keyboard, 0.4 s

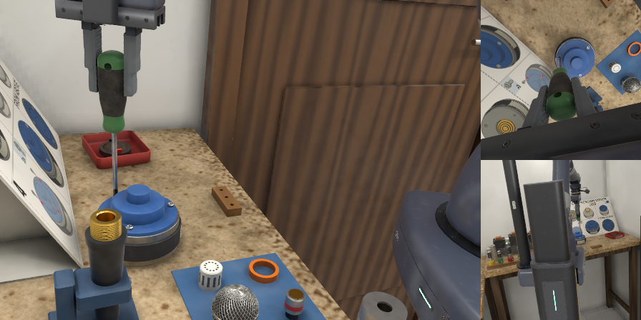R -135 173 554, 1 100 2, 99 0 -10, 32. Camera 392, 5 42 90, 99 -11 0

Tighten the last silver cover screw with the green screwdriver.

> a6 r2 w2 e42 x10
